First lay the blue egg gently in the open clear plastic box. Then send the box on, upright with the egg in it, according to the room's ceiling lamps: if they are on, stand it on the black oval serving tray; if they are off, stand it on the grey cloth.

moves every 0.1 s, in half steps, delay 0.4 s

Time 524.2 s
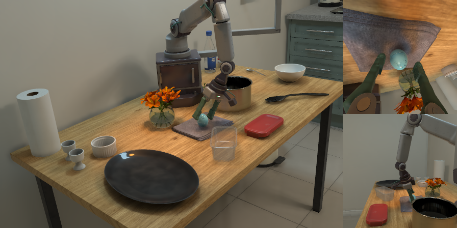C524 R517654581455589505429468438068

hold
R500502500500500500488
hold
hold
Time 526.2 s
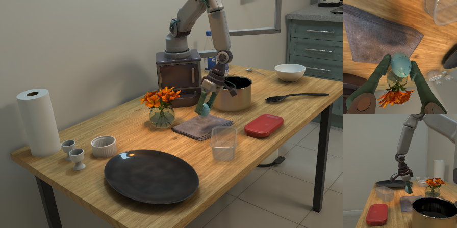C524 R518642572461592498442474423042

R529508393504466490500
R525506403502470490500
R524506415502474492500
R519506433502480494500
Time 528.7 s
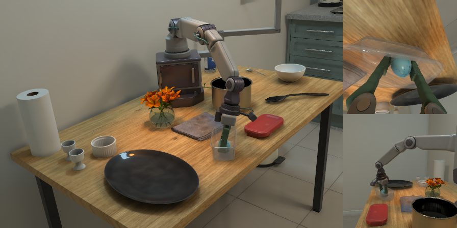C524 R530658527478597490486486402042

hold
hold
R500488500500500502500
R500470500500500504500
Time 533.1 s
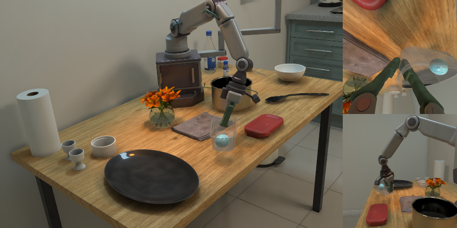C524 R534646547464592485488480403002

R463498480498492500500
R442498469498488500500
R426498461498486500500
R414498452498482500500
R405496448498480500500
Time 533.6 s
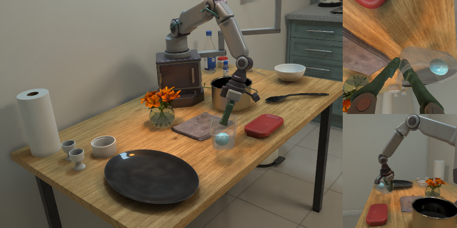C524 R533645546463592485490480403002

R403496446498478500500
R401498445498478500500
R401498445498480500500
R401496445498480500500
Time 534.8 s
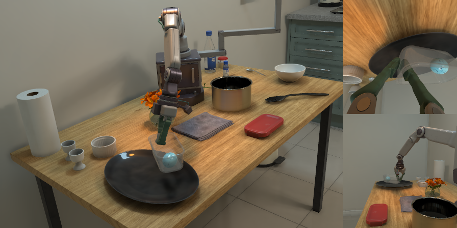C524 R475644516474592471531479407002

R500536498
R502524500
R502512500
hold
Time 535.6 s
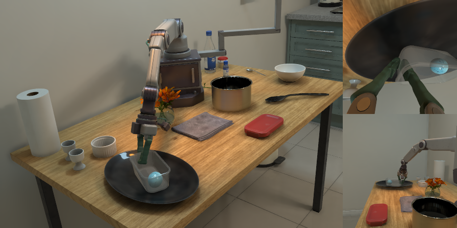C524 R461656508478592466544478413002

hold
R500496500
R502482506
R507466514
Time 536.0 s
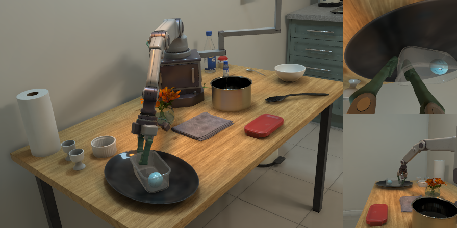C524 R461656508478592467545479413020

R513446519
R515430521500502500534
R513422519
R511424516
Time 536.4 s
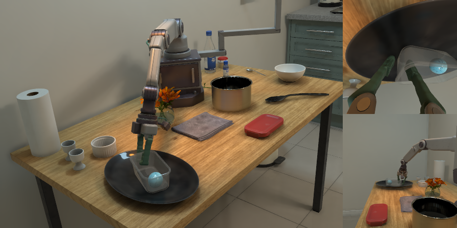C524 R461655509479592467545479413026

R507436512
R504452506
R502474502
hold
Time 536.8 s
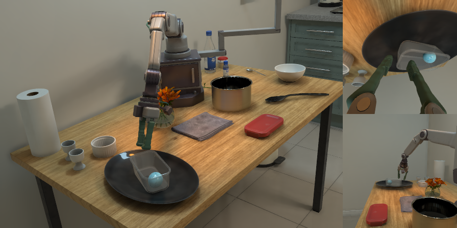C524 R464641513478592466544478413045

hold
hold
hold
hold
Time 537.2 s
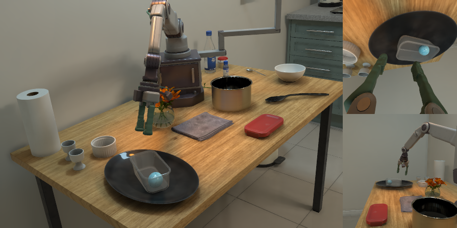C524 R465630514478592467544479413060

hold
hold
hold
hold
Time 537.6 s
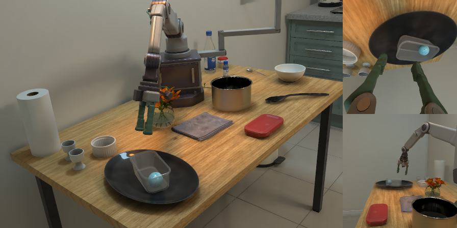C524 R465630514478592467544479413060

hold
hold
hold
hold
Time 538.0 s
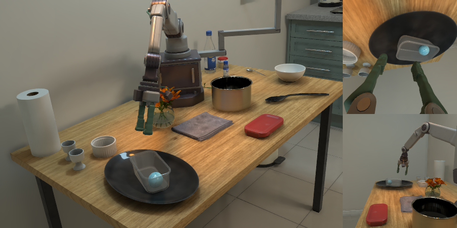C524 R465630514478592467544479413060

done
